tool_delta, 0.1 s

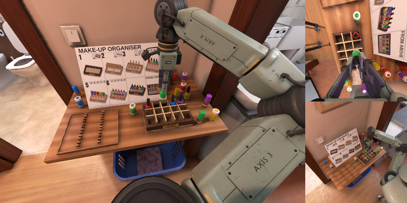R 47 298 400, -1 100 0, -2 0 100, 14. Base. Camera 475, 0 70 72, 100 0 0

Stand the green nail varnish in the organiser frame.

R490510522499499500493 B500500500
